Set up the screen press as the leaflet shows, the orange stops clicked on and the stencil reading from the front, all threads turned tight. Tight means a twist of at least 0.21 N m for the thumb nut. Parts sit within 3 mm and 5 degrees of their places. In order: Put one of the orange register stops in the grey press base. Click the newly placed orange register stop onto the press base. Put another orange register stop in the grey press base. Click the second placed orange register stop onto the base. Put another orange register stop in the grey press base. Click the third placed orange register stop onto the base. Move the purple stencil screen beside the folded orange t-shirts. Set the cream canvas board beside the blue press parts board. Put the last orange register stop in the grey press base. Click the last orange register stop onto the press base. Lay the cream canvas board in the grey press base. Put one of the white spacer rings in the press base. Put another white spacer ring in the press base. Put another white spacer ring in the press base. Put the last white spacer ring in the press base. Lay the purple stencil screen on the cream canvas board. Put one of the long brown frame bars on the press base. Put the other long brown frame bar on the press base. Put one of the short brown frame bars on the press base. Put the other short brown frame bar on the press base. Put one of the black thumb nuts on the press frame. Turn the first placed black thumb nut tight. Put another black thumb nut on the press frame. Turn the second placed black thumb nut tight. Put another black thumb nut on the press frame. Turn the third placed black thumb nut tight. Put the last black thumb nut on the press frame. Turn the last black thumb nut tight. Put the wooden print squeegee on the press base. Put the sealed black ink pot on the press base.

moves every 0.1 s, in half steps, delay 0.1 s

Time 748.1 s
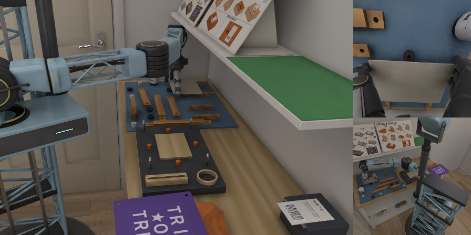C527 R502647633502600501484499599152t500389664i530603669m500610666r470609666e481580518

R489460439504498484500
R488460398501498497500e539470393
R488470374500500507500e540488376
R488478370498500513500e534496377
R486482371496500516500t500507504e526496382
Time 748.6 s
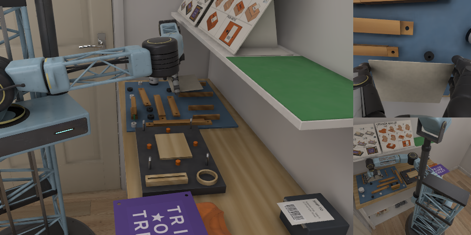C527 R500638613513599504484498599152t500389664i530603669m500610666r470609666e489573494

R488484370495500519500e519504384
R486482371496500516500e513502381
R488484370497500511500e507500382
R486484371e499496377
R486484371499500505500e493498379
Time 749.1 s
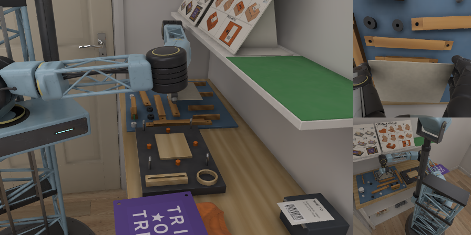C527 R497634579502600502483498599152t500389663i530603669m500609666r470609666e494572461

R485482369e486496378
R485482369498498504500e479494378
R485484369e471496377
R486484371e464496377
R486484371e457496381
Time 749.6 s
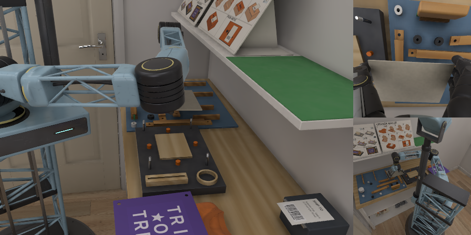C527 R493631544500600502482498598152t500389663i530603669m500609666r470609666e490571427

R486484371499500503500e449500379
R486484371e441500381
R485484369e434504386
R486482371498500504500e428506387
R487490373e424508396
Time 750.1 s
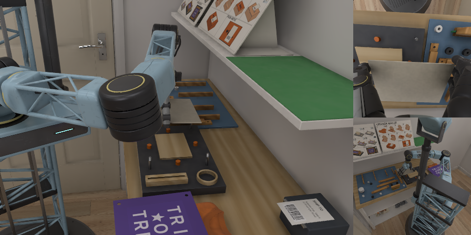C527 R490627509499600502482498598152t500389663i530603669m500609666r470609666e476572393

R488518391499500503500e428522410
R491550415e440542426
R495568449e465544460
R499566479e488538484
R501552497e499530498
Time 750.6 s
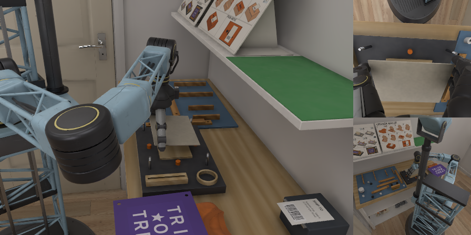C527 R487635484498600502482497598152t500388663i530603669m500609666r470609666e459580371

R500532500e502514503
R498520501t500507504m500491504e502510503
R500508500e500504500
hold
hold
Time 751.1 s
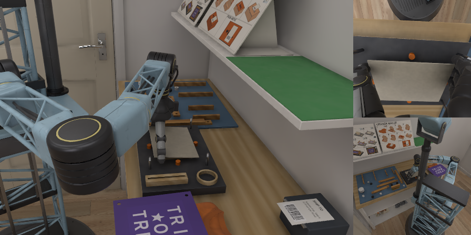C527 R487644483497600502482498598152t500388663i530603669m500608666r470608667e459585371

hold
hold
R500500500500500496500
R499504503499500491500
R498508504501500490500
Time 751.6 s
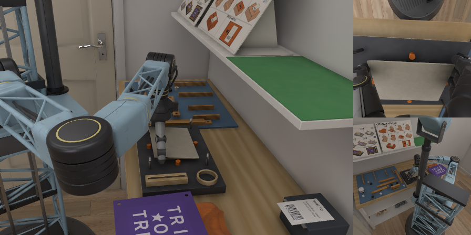C527 R487644483499600502482498598152t500388663i530603669m500608666r470608667e459585371

R498508501
R499508498
R500506500
R502504499
R504500495
